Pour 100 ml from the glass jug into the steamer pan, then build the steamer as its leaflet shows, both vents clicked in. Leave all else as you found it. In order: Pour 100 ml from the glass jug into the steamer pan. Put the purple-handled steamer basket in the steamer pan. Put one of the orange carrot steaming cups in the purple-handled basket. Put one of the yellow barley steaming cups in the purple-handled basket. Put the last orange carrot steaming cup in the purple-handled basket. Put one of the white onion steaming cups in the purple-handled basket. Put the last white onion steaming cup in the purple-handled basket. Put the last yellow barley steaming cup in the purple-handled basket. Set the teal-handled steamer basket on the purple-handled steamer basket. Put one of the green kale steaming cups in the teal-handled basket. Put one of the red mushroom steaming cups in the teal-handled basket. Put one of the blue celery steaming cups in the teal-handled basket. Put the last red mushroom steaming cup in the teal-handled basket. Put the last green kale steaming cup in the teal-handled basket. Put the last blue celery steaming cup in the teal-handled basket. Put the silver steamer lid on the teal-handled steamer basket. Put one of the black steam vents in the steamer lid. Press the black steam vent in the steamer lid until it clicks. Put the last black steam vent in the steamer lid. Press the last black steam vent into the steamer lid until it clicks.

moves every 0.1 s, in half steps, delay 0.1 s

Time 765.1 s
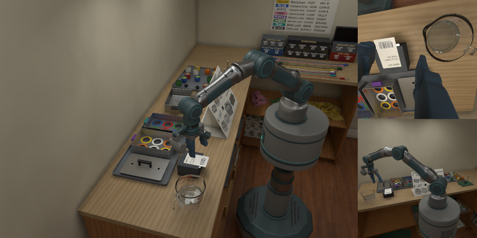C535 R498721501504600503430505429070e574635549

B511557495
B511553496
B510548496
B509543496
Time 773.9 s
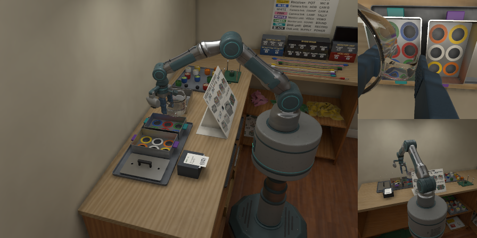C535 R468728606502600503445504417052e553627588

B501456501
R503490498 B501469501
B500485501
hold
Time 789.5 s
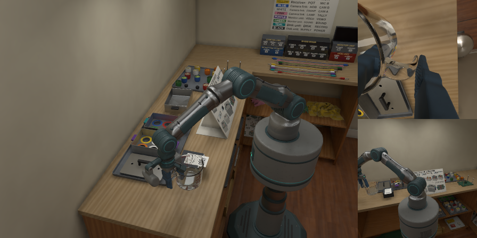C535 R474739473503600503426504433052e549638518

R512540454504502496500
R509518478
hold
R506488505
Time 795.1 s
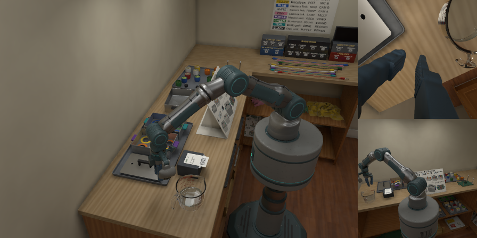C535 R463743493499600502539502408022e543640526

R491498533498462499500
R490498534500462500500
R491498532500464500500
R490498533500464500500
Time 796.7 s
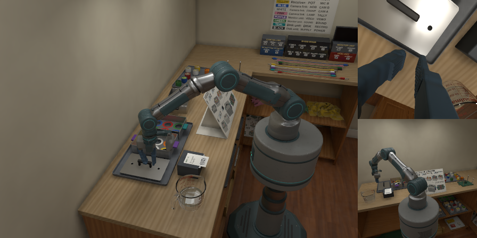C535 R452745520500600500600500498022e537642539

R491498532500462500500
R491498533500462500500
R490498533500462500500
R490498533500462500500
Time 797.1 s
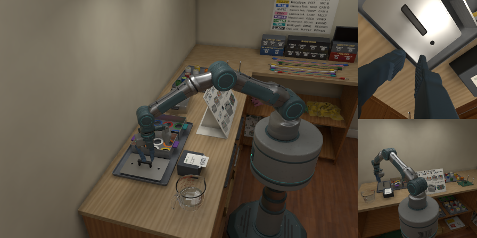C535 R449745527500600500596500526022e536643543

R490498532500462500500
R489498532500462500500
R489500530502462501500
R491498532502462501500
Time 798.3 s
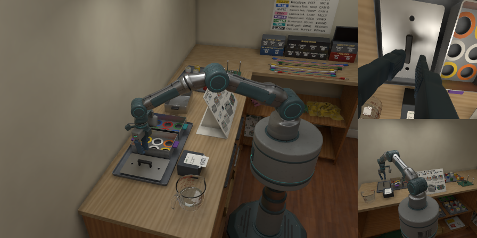C535 R441746546500600501543499591022e531650552

R495500519500480500500
R501498508500492500500
hold
hold
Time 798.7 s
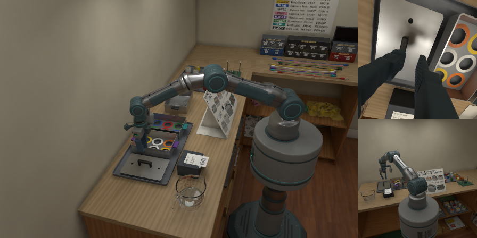C535 R439746550501600501531498595022e530651554

hold
hold
hold
R504496505
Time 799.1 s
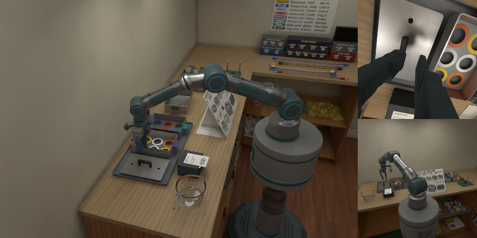C535 R439746550501600502531498595022e530651554

hold
hold
hold
B500499500
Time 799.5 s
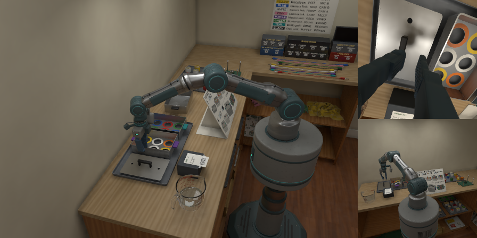C535 R440746550501600502531498595022e530651554

B500490500
B499476500
B498463500
B498459499
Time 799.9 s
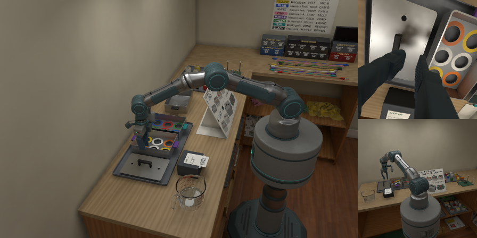C535 R442746556501600502531498595022e531651559

B498465499
B499479500
R499500492
hold
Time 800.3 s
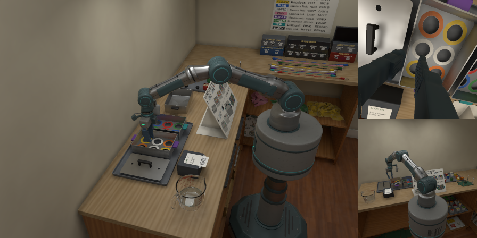C535 R447745569500600501531499595022e536651572

hold
hold
R505498503
R503510497498500501500
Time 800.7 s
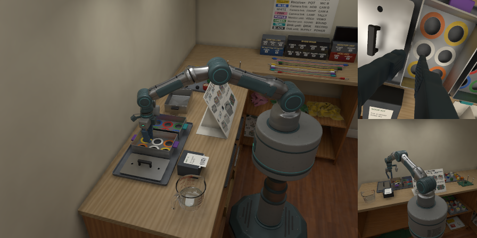C535 R446746568501600502531498595022e536651572

R501526491496500501500
R501540491
R502546493
R503546495
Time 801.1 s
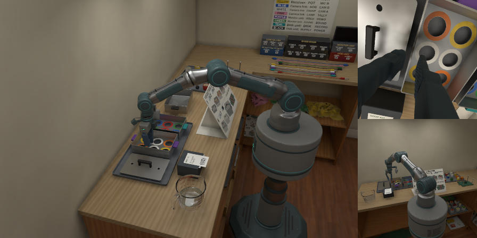C535 R446753566500600500531500595022e535654572

R502544499
R503540501
R503532501
R503524497
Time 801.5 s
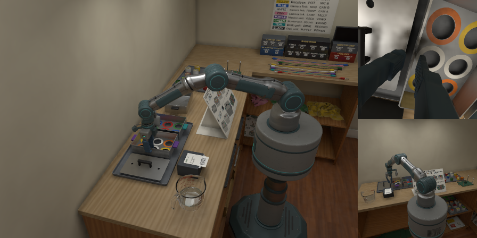C535 R446762566500600500531500595022e533659571

R503516495
R500510494
R501508496
hold
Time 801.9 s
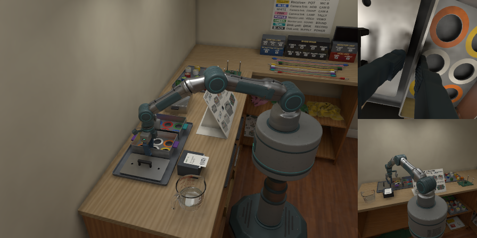C535 R445766564500600500531500595022e532662571

hold
R503496501501500502478
hold
hold
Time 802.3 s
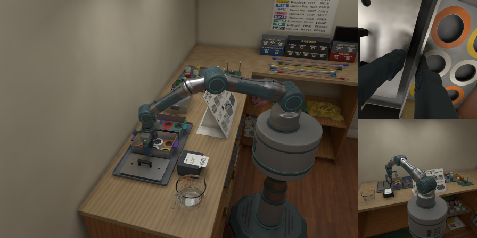C535 R445767564500600500531500595019e532662570

hold
hold
hold
R503494501500500500500
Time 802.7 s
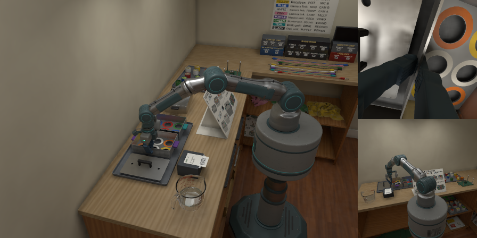C535 R445767564500600500531500595003e532662570

hold
hold
R504496501
hold
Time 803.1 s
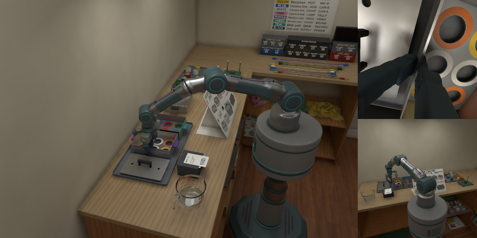C535 R445767564499600500531500595003e532662570

R504492501
R503470501
R503446501
R503424501
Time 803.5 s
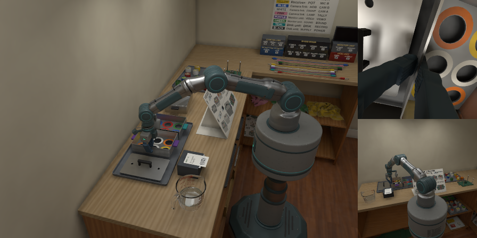C535 R445764564499600499531501595003e532661571

R504416501502502499500
R503414501502512499500
R503418501502524499500
R503428503502532499500
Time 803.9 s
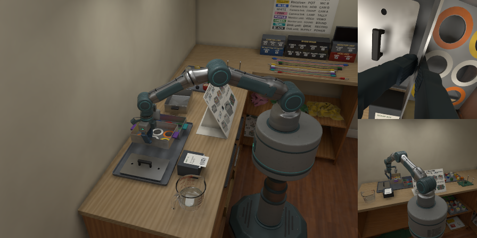C535 R445747564499600500537501593003e536653571

R503438503502536499500
R503444501500536500500
R503444501500536500500
R504444502502536499500
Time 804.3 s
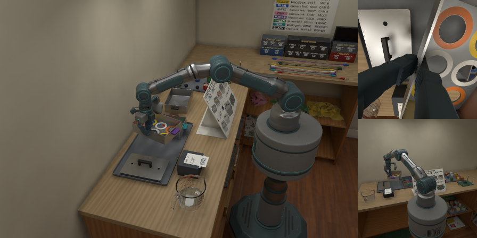C535 R445735564499600499561501579003e538648571

R505444503502536499500
R504446502501536499500
R504446504501538499500
R507452508501538498500
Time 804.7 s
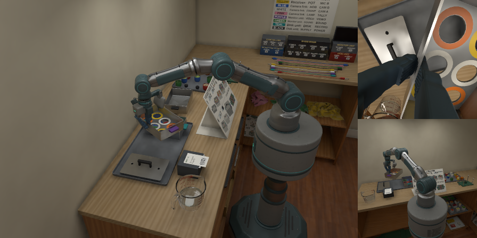C535 R445724564499600500581501559003e540645571

R508456513501536498500
R511460518500536500500
R512464521500536500500
R517470528501536498500
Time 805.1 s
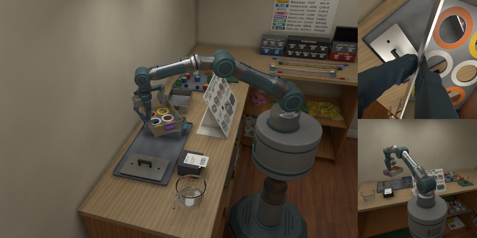C535 R446716567499600500594501534003e541642572

R517478531501536496500
R520482536502536499500
R521486540502536498500
R523488545500536498500
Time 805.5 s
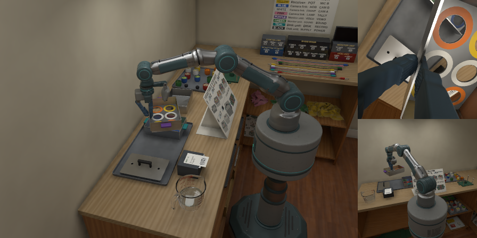C535 R449712574499600500600501506003e544638575

R522494549500536498500
R524496549500536498500
R523494548500536498500
R525494548502536498500
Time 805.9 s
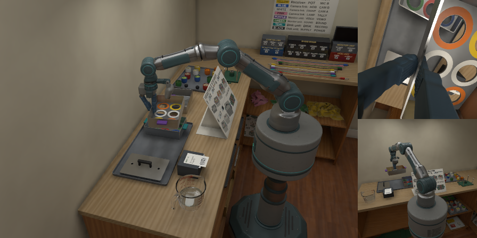C535 R453712584500600500598500478003e547633580

R525496549501538498500
R524500547499538498500
R522500547499536498500
R524502548499536498500
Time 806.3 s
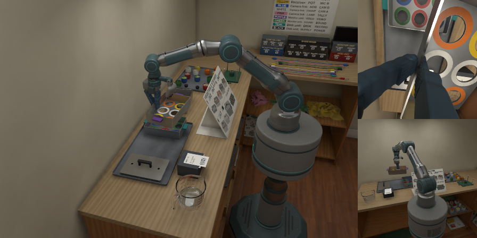C535 R457712594500600501587500452003e551629584

R524504549499536498500
R523506547499536498500
R523506545500538497500
R522508545500538497500
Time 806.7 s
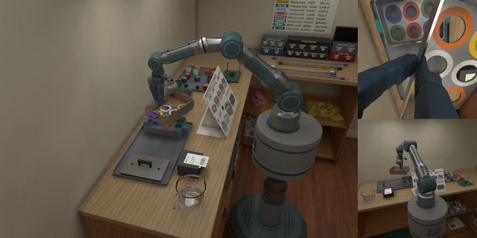C535 R462714604500600500571500429003e553627589

R523510546499536499500
R522510546498536499500
R522510545500536500500
R522510546500536500500
